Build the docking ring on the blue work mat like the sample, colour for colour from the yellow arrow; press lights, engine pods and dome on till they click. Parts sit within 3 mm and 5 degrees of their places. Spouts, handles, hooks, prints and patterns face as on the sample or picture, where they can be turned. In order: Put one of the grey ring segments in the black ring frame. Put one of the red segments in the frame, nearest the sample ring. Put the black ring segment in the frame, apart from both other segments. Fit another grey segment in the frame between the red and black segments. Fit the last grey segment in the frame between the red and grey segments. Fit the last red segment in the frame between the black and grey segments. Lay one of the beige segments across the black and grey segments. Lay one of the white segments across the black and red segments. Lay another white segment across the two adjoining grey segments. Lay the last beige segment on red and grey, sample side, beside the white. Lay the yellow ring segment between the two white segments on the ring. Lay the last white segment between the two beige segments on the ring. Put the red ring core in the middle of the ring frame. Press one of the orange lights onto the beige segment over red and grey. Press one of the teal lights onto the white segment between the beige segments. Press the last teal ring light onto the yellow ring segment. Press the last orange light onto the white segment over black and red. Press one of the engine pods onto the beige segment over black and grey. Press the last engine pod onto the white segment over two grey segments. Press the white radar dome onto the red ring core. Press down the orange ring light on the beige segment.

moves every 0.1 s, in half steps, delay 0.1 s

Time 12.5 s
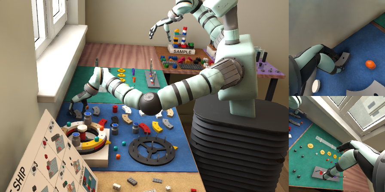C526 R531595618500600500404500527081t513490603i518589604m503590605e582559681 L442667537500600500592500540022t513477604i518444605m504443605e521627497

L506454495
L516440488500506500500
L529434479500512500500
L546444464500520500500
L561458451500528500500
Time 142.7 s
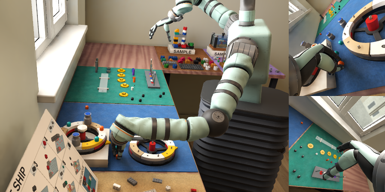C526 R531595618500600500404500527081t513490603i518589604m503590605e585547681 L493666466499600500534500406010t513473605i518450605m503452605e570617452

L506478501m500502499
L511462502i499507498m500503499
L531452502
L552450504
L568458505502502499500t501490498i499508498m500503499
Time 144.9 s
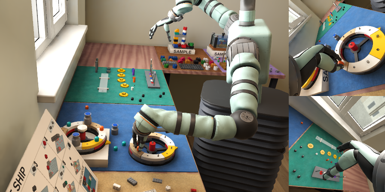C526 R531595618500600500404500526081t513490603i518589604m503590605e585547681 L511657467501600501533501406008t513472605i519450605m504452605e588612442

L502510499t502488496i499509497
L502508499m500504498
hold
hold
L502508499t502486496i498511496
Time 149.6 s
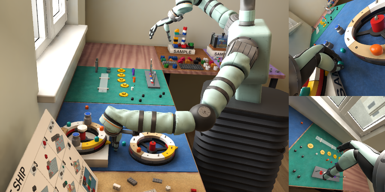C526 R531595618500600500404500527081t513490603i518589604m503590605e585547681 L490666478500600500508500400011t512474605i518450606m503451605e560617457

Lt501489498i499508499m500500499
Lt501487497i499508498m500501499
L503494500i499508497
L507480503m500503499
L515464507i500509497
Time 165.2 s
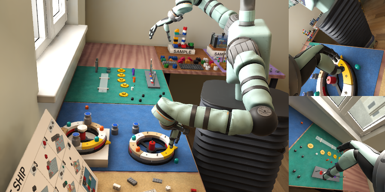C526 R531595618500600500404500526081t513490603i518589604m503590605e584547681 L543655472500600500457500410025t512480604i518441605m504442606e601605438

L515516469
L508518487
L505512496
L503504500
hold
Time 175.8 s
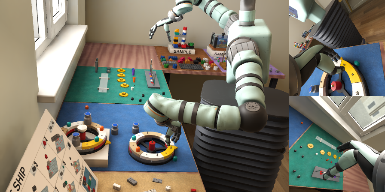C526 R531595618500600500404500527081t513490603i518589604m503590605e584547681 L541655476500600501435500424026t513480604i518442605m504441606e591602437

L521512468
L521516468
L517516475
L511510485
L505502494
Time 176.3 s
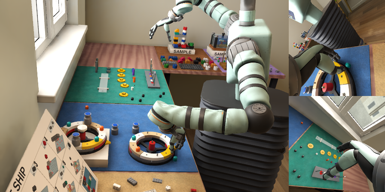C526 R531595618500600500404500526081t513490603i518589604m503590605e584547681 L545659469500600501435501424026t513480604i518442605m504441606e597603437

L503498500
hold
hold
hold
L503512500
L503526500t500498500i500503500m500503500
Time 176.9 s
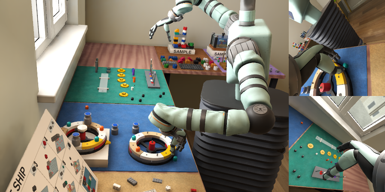C526 R531595618500600500404500527081t513490603i518589604m503590605e584547681 L545659468500600501435500424026t513480604i518442605m504441606e597604437

L501526502t500495500i500505500m500506500
L501522502i500505500
L501512502t500496500i500505500m500506500
Lt500496500i500505500m500506500
Li500505500m500506500
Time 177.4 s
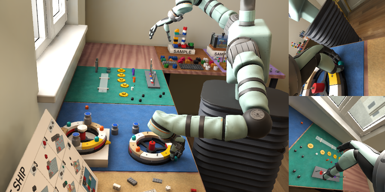C526 R531595618500600500404500526081t513490603i518589604m503590605e584547681 L545666468500600501435501424015t513475604i518447605m504447606e597608439

Lt500498500i500506499m500506499
Lt500501500i500500499m500506499
Lt500498499i499502499m500501499
L503498500t501492498i499504499m500501499
Lt501487496i499508498m500502498
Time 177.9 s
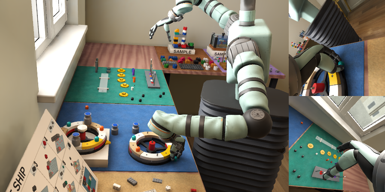C526 R531595618500600500404500527081t513490603i518589604m503590605e584547681 L545666468500600501435500424011t512475605i518450605m504454606e597608439

L501492502t501488497m500503499
L501474502t501491498i500507498
L499454506
L492444520e483470490
L485444533e474476494
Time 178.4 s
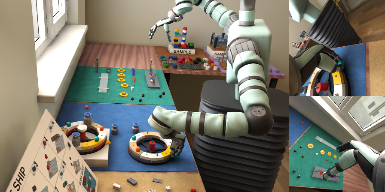C526 R531595618500600500404500527081t513490603i518589604m503590605e584547681 L545661469500600500435500424009t512473604i518451606m504453605e597605438

L483468535t501489497i499508497m500503498
L489496525t501488496
L495504514500500500500t501489497
L499500506t501491497i499506498m500502499
hold
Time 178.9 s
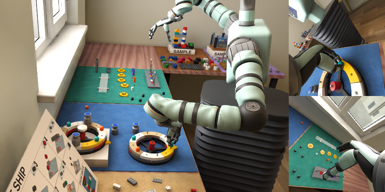C526 R531595618500600500404500527081t513490603i518589604m503590605e584547681 L541655476500600500435500424008t512473604i518451605m503454605e592603438

hold
hold
hold
hold
L502500503
L505502504
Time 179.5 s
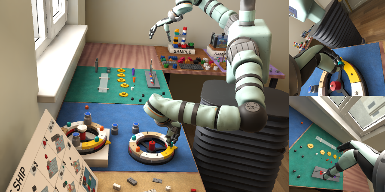C526 R531595618500600500404500527081t513490603i518589604m503590605e584547681 L541655476500600500435500424009t512473604i518451606m503454605e591603438

L504504502
L503504500
L501506502
L501510502
Lt501490497i500507497
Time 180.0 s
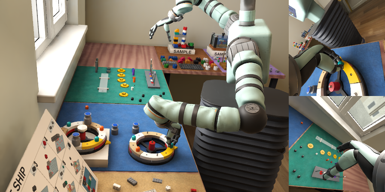C526 R531595618500600500404500527081t513490603i518589604m503590605e584547681 L541657476500600500435500424009t512473604i518451606m503454605e592604438

Lt501489497i500508497
Lt501487496i499509497
hold
hold
L502506499t503482494i499512495m500505498
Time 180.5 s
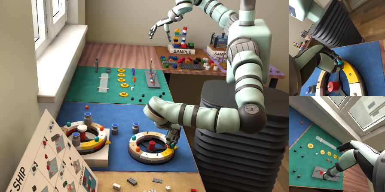C526 R531595618500600500404500527081t513490603i518589604m503590605e584547681 L541658476500600500435500424008t512473604i518451605m503454605e592605438

L500510497t503479492i499514494
L500512497i499515494m501506498
L500516497498500501500m501505498
L500520497
L502522496m500506497
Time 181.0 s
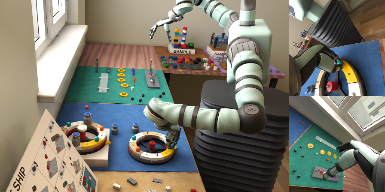C526 R532595618500600500404500527081t513490603i518589604m503590605e584547681 L541659476500600500435500424007t512472604i516450605m503454605e592606439

L502520496
hold
hold
L503514500t502489497i501507498m501502499
L505506504t501500500i500501500m501500500
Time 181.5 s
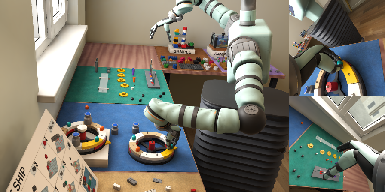C526 R532595619500600500404500527081t513490603i518589604m503590605e584547681 L541660476500600500435500424007t512473604i516452605m503456604e591606439

L505500504t500501500i500499500m500499500
L504492502i499498500m499498500
L498474504500498500500t500501500i499497500m499497500
L489456508500494500500t500501499i499497500m500497500
L470460527500482500500t500506500i500492500m500489501
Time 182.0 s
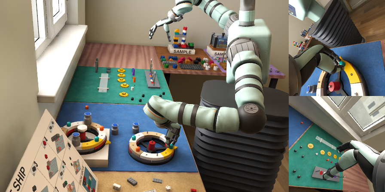C526 R531595618500600500404500527081t513490603i518589604m503590605e584547681 L541656477500600499436500423012t512476604i516449605m503454604e591604438

L451476545501470502500t500504500i501493500m500489501e462514513
L440488553501466502500i502495500e458530521
L438494555500464500500
L438496555500464500500t501500500m501498500
L438496557501462502500
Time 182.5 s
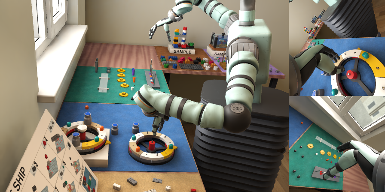C526 R531595618500600500404500527081t513490603i518589604m503590605e584547681 L526652489501600499460499408026t512480604i517442605m503442605e581606441

L438496557501462502500
L439496556501464502500
L439498556501464502500
L438498557501462502500e458530538
L438496557500462503500e459528539
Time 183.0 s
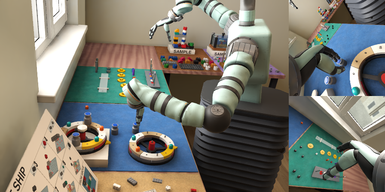C526 R531595618500600500404500527081t513490603i518589604m503590605e585547681 L508652505501600500494500400026t513480604i517442605m504441605e569612449

L439496556500464503500e458522541
L439496556501464502500e457520543
L438498557501462502500
L438498557500462503500
L439496556500464503500
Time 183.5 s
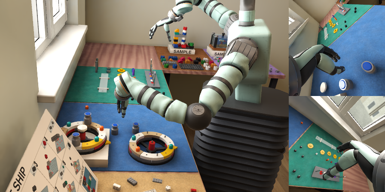C526 R531595618500600500404500527081t513490603i518589604m503590605e584547681 L490652520501600500529500404026t513480604i517442605m504441605e558617460

L439496556501464502500
L439498556501462502500
L439496556500462503500
L438496557500464503500
L438496557500464503500
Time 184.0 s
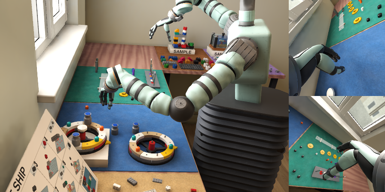C526 R531595618500600500404500527081t513490603i518589604m503590605e585547681 L473652535501600500560500420026t513480604i518442605m504441605e546619474

L439496556498464501500
L439498556498464501500
L439500556500462503500
L442506552500464503500
L450518546500468503500
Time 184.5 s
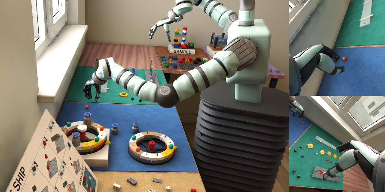C526 R531595618500600500404500527081t513490603i518589604m503590605e585547681 L455652551501600500584499445026t513480604i518442605m504441605e535616493

L468528531500480503500
L488532514500492503500
L499520506
L503506500500498500500
L503500498
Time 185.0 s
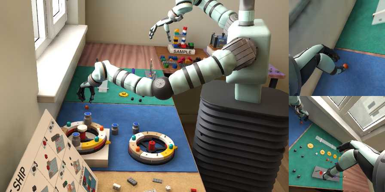C526 R531595618500600500404500526081t513490603i518589604m503590605e585547681 L448659556500600500590500456026t513480604i518442605m504441605e532614506

hold
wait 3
L504496499
hold
hold
hold
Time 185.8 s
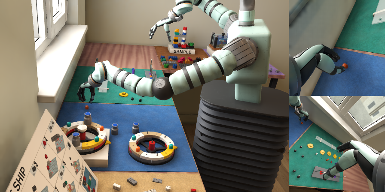C526 R531595618500600500404500527081t513490603i518589604m503590605e585547681 L449659556500600500590500457026t513480604i518442605m504441605e532615506

L502512496
L502526496t500498500i500502500m500502500
L502528499t500496500i500504500m500504500
L502524499500500503500t500496500i500504500
L503512498t500496500i500504500m500504500
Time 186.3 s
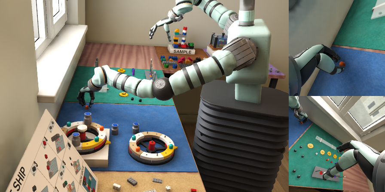C526 R531595618500600500404500527081t513490603i518589604m503590605e585547681 L448665556500600500590500457021t513478604i517444605m504444605e532616507

Lt500497500i500505500m500504500
L502496499500500500500t500497500m500504500
Lt500497500i500505500m500504500
Lt500501500i500502500m500504500
Li500500499m500504500
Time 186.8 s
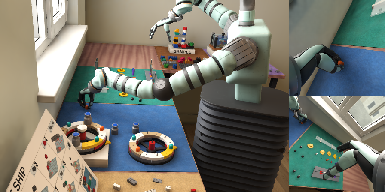C526 R531595618500600500404500527081t513490603i518589604m503590605e585547681 L448666556500600500590500457012t513474604i518449606m504450605e533616508

Li500499500m500504500
Lm500504500
L504492499t500498500m499500500
L506474498t500494499i500503499
L509456496500502500500t500493498m500500499
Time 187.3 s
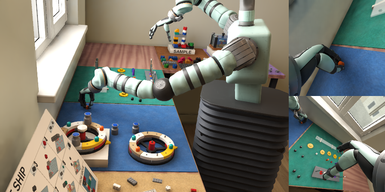C526 R531595618500600500404500527081t513490603i518589604m503590605e585547681 L449665556500600500590500457012t513476605i518448606m503453605e533616507

L521446488500504500500t500494499i500504499m501503499
L537444476500508500500t500494499i500504499
L555456460500514500500t500493498i500505498m500504498
L570474450502518499500t500492498i500506498m500504498
L581486444500520497500t500490497m500505498
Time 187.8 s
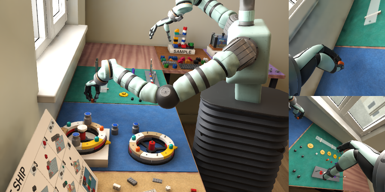C526 R531595618500600500404500526081t513490603i518589604m503590605e585547681 L458653549499600500586501449009t513473604i518450605m503453605e536618495

L584494442499522498500t500489497i499506498
L585498441499522498500
L587500442500522497500e558508423
L587498442500522497500
L585498441500522497500
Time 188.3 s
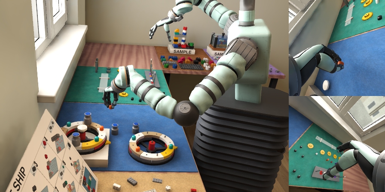C526 R531595618500600500404500526081t513490603i518589604m503590605e585547681 L481652533499600500574501433009t513473604i518451605m503453605e550622471

L585498441500522497500
L585498441502522499500
L587498442502522499500e573480440
L587500442499522498500e576478448
L584498442499522498500e576472452
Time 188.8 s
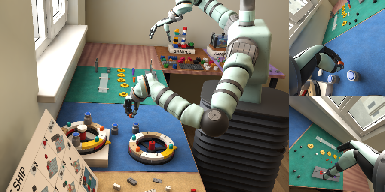C526 R531595618500600500404500526081t513490603i518589604m503590605e585547681 L504652517499600501559501419009t513473604i518451605m503453605e570617451

L584498442499522498500e579468455
L587500442500522497500e583470462
L587498442500520497500e585472471
L581498444499520498500e582476477
L574502449499520498500
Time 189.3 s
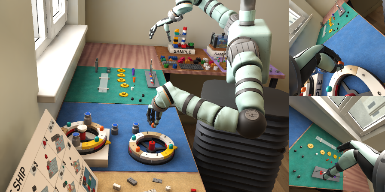C526 R531595618500600500404500526081t513490603i518589604m503590605e585547681 L527652501500600501542501409009t513473604i518451605m503453605e594609440

L553510464499514498500
L530514481500508500500
L515510489m500505497
L506504495
hold
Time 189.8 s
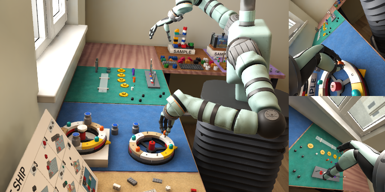C526 R531595618500600500404500527081t513490603i518589604m503590605e584547681 L537655494500600501533501406008t513473604i518451605m503453605e607608439

hold
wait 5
L502496503
hold
hold
hold
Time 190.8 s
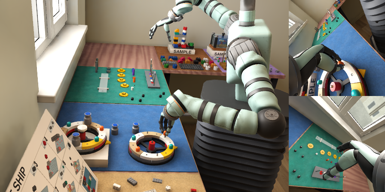C526 R531595618500600500404500527081t513490603i518589604m503590605e584547681 L537655494500600500533500406008t513473604i518451605m503454605e607608439

L503500500
L504504502
L504504502
L501504502
L500508500
L502510499
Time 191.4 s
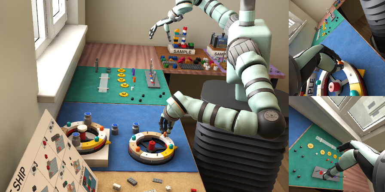C526 R531595618500600500404500527081t513490603i518589604m503590605e584547681 L537657494500600500533500406008t513473604i518451605m503454605e607608439

L502508499499500498500
hold
hold
hold
hold
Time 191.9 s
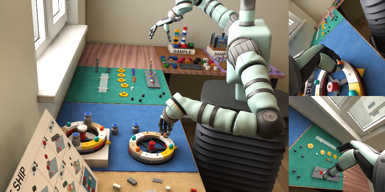C526 R531595618500600500404500527081t513490603i518589604m503590605e584547681 L537658494501600500533500406008t513473604i518451605m503454604e607609439

L502504499t501483494i499509497m501506498
L500508500t501480492i499511496m501507497
L500510500t501479492i499512496m501508497
L502512499
L502514499
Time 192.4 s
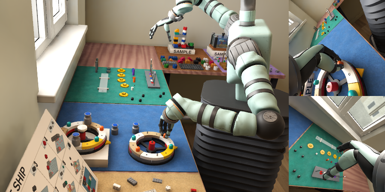C526 R532595618500600500404500527081t513490603i518589604m503590605e584547681 L537659494500600500533500406007t513472604i517451605m503454604e607609439

L500516497
L502518499t502479492i500513495m500506497
L503520498
L503522498
hold
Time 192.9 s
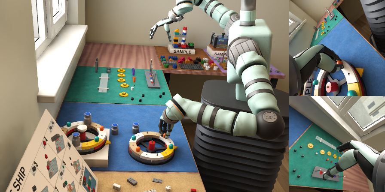C526 R532595619500600500404500527081t513490603i518589604m503590605e584547681 L537660494500600500533500406007t513473604i517451605m503455604e607610440

L502522496
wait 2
L504514499t501489497i500507498m501503499
L506508501t499500500i500501500m500500501
L505502504t500501500i500499500m500499500
L504494505t500501500i500498500m500498500
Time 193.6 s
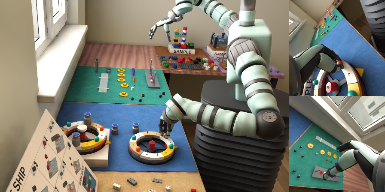C526 R531595618500600500404500527081t513490603i518589604m503590605e584548681 L537660495501600500533500406009t512474604i517451605m503454605e607610440

L495482506501502502500t500501500i500497500m500498499
L481470508501504502500t500501500i500497500m500497500
L459472522500510500500t500505499i500493500m500490500e437498501
L439482539500516500500t500501499i500497500m500494500
L427488546500518500500t500505500i501493500m500491501
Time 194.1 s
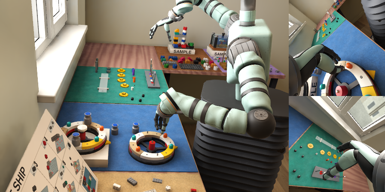C526 R531594618500600500404500527081t513490603i518589604m503590605e585547681 L530655498500600500527500404020t512479604i517445605m503447604e599608439

L425488547500520500500t500507500i501491500m500490501
L430488543501520502500
L438492540500516503500m501494500
L455500530500512503500
L474504519501508502500
